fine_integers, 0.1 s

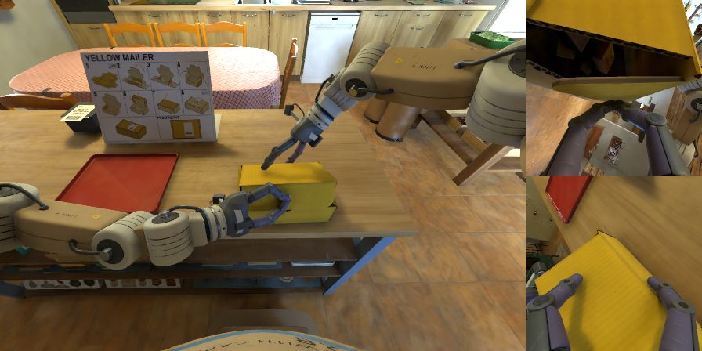R 486 -38 99, -17 58 -80, 61 -57 -55, 96, tips 0 -55 146, 0 57 146. L 353 -47 119, 47 -85 -25, 45 -1 89, 0, tips 0 6 144, 0 -3 146. Base. Head 0 48. Camera 103 1 481, 67 0 -75, 0 -100 0
48560,-3821,9856,-23302,-8867,-716,9576,0,-5488,14553,0,5748,14638,35269,-4668,11865,16398,7950,825,0,0,604,14435,0,-348,14557,0,0,0,-1,8388

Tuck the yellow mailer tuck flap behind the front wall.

48466,-3840,9791,-23301,-8795,-650,8061,0,-5553,14550,0,5262,14734,35578,-4580,11700,16388,8072,839,0,0,-2017,12741,0,3502,11509,0,17,1,-4,8382
